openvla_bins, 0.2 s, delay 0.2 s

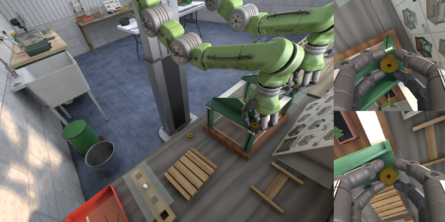R 315 49 546, 17 72 68, 32 61 -72, 13, tips 18 -15 146, 18 14 146, -18 14 147, -18 -14 146. L 549 -107 654, 16 72 68, 18 66 -73, 12, tips 18 14 147, 18 -14 147, -18 -14 147, -18 14 146. Base. Camera 661, -17 -72 -68

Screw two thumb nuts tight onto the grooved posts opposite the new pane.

128 128 129 121 99 100 27 128 129 128 128 128 128 128 128 128 128 128 128 128 129 128 120 101 101 26 128 127 128 128 128 128 128 128 128 128 128 128 128 128 128
